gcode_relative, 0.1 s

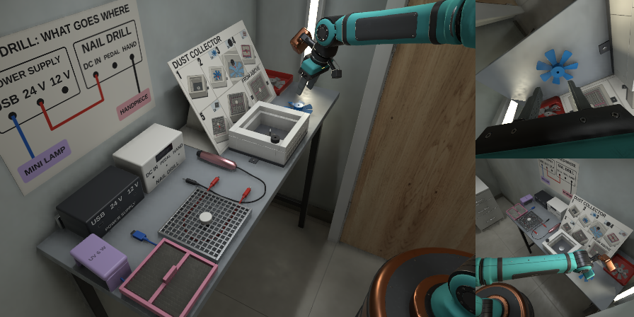R 585 -495 84, 28 -18 -94, 55 84 0, 50. Camera 563 585 621, 18 -76 -63, -97 -23 -1

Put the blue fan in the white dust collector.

G91 G1 X-0.2 Y0.8 Z0.0 A0.2 B0.2 C-0.1 S50.3
